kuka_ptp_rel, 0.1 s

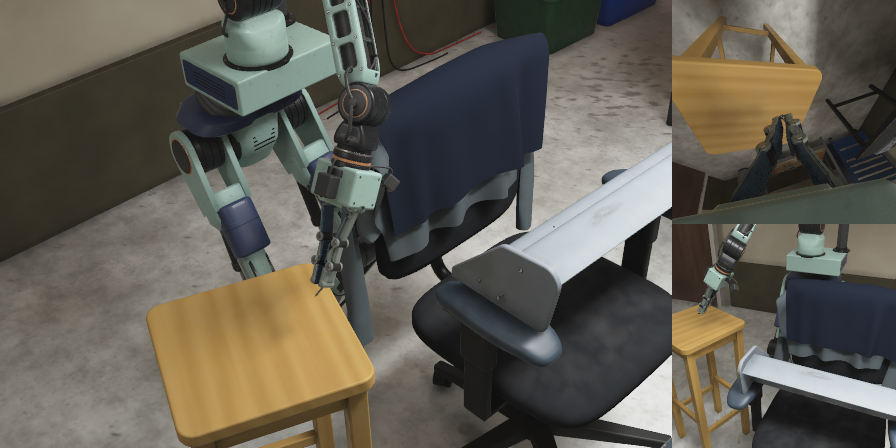R joints 4 46 -16 96 -36 28 -74, 570 -288 857, 13 -51 -85, 99 4 13, 7. Torso joints 341. Camera 1449 -929 1757, -64 49 -59, 65 75 -8

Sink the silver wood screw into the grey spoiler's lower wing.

PTP_REL {A1 1.24, A2 -1.98, A3 2.73, A4 -0.13, A5 3.30, A6 2.08, A7 -0.49}
GRIP(0.0)
